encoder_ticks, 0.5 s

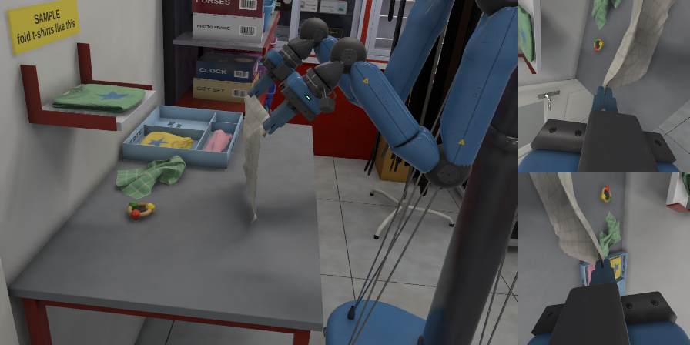R joints -19 9 126 -3 -93 -85, 550 -65 1097, 65 16 -75, 73 17 67, 2. L joints -11 -2 139 -11 -95 -74, 491 179 1097, 67 6 -74, -72 -16 -67, 2. Torso joints 756. Base. Camera 457 1141 1443, 5 -90 -43, -99 -8 7
1828,2150,3477,2010,991,1076,2,1923,2020,3633,1924,962,1210,2,756,0,0,2048

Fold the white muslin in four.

1886,2140,3514,2110,1031,963,0,1801,1977,3701,1773,965,1342,0,756,0,0,2048
